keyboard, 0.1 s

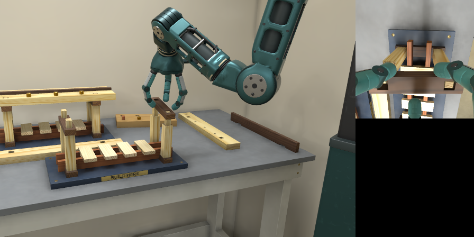R -28 238 969, -4 99 13, -8 13 -99, 55, tips 0 -35 153, 31 18 152, -31 18 152. Base. Camera 425, 1 28 96, 100 -5 0

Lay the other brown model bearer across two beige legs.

> f2 x6 thumb 0 5 0 index -4 -3 0 middle 3 -2 0
